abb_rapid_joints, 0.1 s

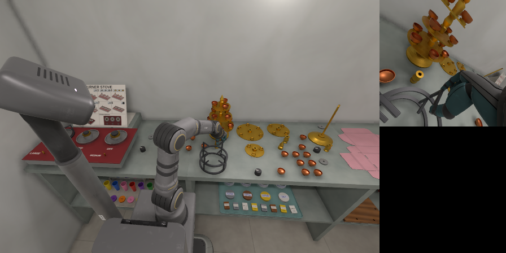R joints 22 6 -9 116 -13 21 20, 443 -234 983, 0 0 -100, 76 -64 0, 24, tips 12 14 104, 12 63 105, 6 37 58. Torso joints 533. Base. Camera -291 -147 1678, 78 10 -61, 9 -99 -4
MoveAbsJ [21.9,6.5,-9.3,116.3,-12.7,21.4,19.7], vmax, fine, tool0;
g_MoveTo 23.9;
Set_thumb [12.5,13.7,104.4];
Set_index [11.7,63.3,104.9];
Set_middle [5.6,37.1,57.6];
Set_torso [533.3];
Set_base [0.0,0.0,0.0];

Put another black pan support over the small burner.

MoveAbsJ [22.0,6.4,-9.2,116.0,-12.6,21.7,19.5], vmax, fine, tool0;
g_MoveTo 8.9;
Set_thumb [16.6,53.2,89.2];
Set_index [18.7,25.7,89.1];
Set_middle [5.5,37.1,55.4];
Set_base [0.1,-0.2,0.0];
